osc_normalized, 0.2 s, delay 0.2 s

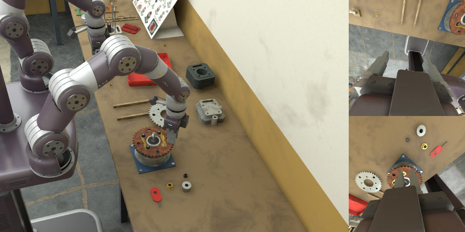R 477 -112 170, 0 0 -100, -62 -78 0, 18. L 279 220 307, 0 0 -100, 0 -100 0, 94. Base. Camera 87 -997 1199, 29 66 -69, 94 -32 9

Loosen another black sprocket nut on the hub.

[-0.153, 0.195, 0.004, -0.011, -0.007, -0.698, 0.62, 0.000, 0.000, 0.000, 0.000, 0.000, 0.000, -1.00, 0.000, 0.000, 0.000]
